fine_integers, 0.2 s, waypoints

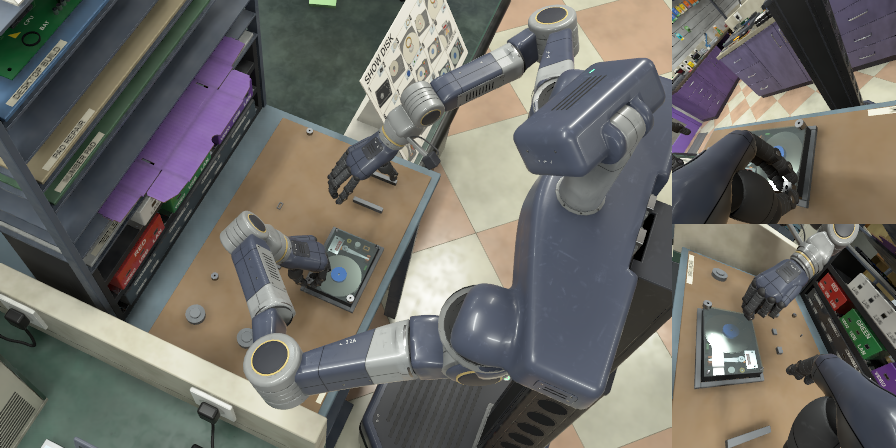R 398 -151 985, 0 0 -100, 64 76 0, 96, tips 15 -18 120, 21 111 122, 4 112 122, -12 113 119, -28 108 99. L 424 69 931, 0 0 -100, 80 60 0, 5, tips 16 -37 124, 24 -56 126, 6 -57 125, -10 -41 59, -21 -40 53. Base. Camera 129 654 2359, 18 -45 -88, -90 -42 3
39818,-15148,98527,-10777,-29492,-17,9600,1512,-1754,12010,2053,11052,12218,394,11246,12187,-1246,11266,11861,-2799,10843,9947,42372,6895,93061,-14051,-28069,-26,468,1619,-3672,12442,2400,-5606,12577,572,-5673,12492,-988,-4074,5877,-2115,-3950,5338,0,0,0

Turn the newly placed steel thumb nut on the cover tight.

39756,-15233,98445,-10778,-29471,-24,9600,1517,-1764,12007,2088,11469,12038,397,11249,12182,-1244,11270,11857,-2850,11025,9810,42394,6789,93078,-23138,-21130,-105,0,1621,-5181,11932,2209,-4760,12228,562,-5048,12199,-993,-4166,5716,-2119,-4058,5112,16,29,12
